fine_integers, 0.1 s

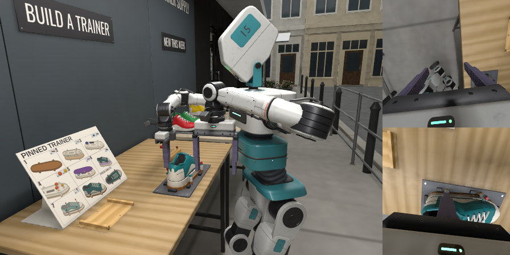R 470 -38 93, 1 1 -100, -49 -87 -2, 0. L 337 299 193, 0 1 -100, 87 -49 0, 115. Base. Camera 569 1075 526, -19 -96 -23, -98 20 -3
46978,-3803,9262,-30273,7839,-81,0,33712,29897,19279,-27011,-15903,-57,11467,0,0,0

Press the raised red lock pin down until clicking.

47009,-3895,7263,-30340,7845,-2,35,33831,29903,19207,-27001,-15900,-29,11467,6,0,0
